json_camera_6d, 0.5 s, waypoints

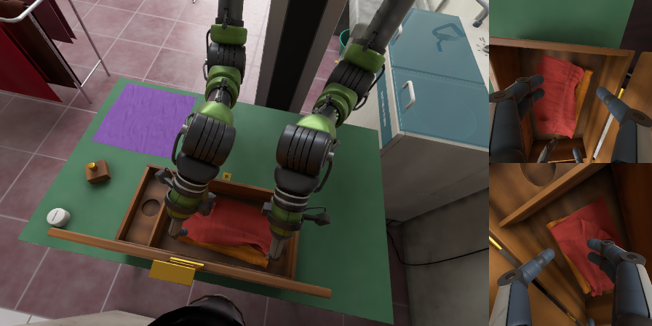R -117 130 564, -8 55 83, 56 -67 49, 50, tips 0 -33 146, 12 33 147, -12 33 147. L 64 159 550, -10 56 82, -19 80 -57, 79, tips 0 49 145, 12 -48 147, -12 -47 147. Base. Camera 651, 8 -47 -88
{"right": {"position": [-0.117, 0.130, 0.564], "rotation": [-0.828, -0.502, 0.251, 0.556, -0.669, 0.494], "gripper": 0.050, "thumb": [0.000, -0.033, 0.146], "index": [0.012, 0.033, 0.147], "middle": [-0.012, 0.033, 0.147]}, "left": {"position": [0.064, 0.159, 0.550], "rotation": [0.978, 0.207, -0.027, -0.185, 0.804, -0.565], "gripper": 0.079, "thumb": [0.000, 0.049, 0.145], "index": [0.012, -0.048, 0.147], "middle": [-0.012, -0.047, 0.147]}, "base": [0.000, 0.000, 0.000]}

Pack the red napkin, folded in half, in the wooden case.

{"right": {"position": [-0.100, 0.128, 0.574], "rotation": [-0.464, -0.748, 0.474, 0.885, -0.375, 0.275], "gripper": 0.028, "thumb": [0.000, -0.020, 0.144], "index": [0.012, 0.021, 0.145], "middle": [-0.012, 0.021, 0.145]}, "left": {"position": [0.094, 0.144, 0.546], "rotation": [0.978, 0.205, -0.027, -0.185, 0.805, -0.564], "gripper": 0.079, "thumb": [0.000, 0.049, 0.145], "index": [0.012, -0.048, 0.147], "middle": [-0.012, -0.048, 0.147]}, "base": [0.000, 0.000, 0.000]}
